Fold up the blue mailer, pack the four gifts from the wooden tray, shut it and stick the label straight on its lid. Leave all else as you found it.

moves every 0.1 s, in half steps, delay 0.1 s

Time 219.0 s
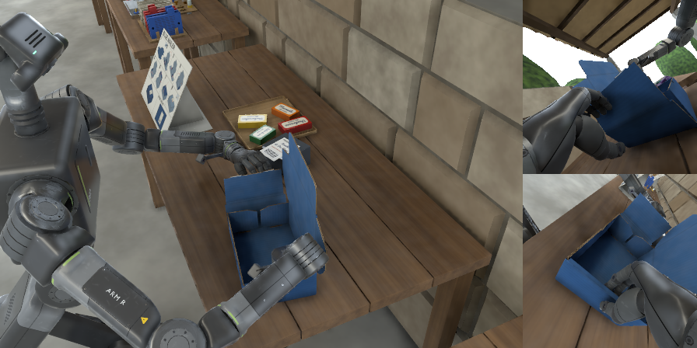C538 R500730437500600500470500595003t516535624i524554625m504553624r488551621l473551609e453684364 L483722520543553427473585546061t515491625i520414625m504415625r487415621l473413609e383706566

Ri498482491 L513494435496524497500i501500500
L512494441498522498500i501501501
L511492447502522500500
L510492457508520503500
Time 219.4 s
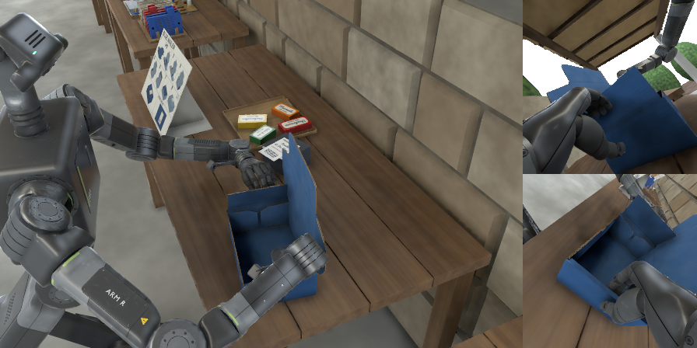C538 R499730437500600500469500595003t515535624i521554625m504553625r488552621l473551609e453684364 L485721506530550419483587547061t515491625i521415625m504415625r487415621l473413609e395707559

L507492465516516504500
L506494472525512507500e526470519
L503494478535508509500e520462529
L502498484539504509500e516462530
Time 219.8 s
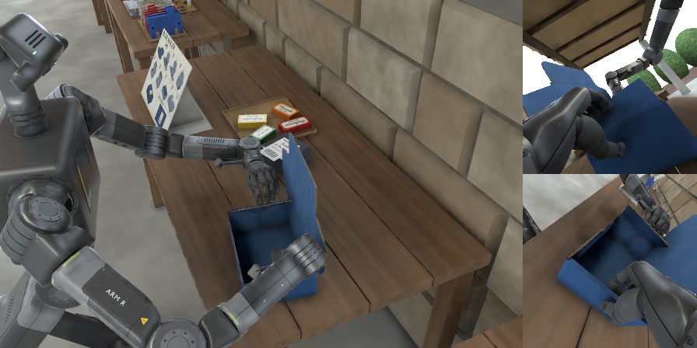C538 R499730437500600500469500595003t515535624i521554625m504553625r488552621l473551609e453684364 L486720499519558421487581557060t515491625i521415626m504416625r487415621l473413609e402704559

L502502484539502509500e515464524
L502506484537500509500m501499501e517464522
L504504484539500509500
L504506486539500509500
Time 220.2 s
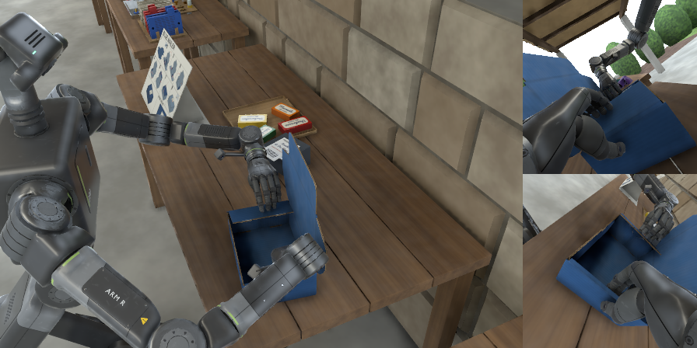C538 R499730437500600500469500595003t515535624i521554625m504553625r488552621l473551609e453684364 L486721497513579439484562577061t515491625i521415626m504416625r487415621l473413609e406696564

L504506486539500507500
L502508488537500507500
L502508488537500509500m499500501
L502510488539500509500
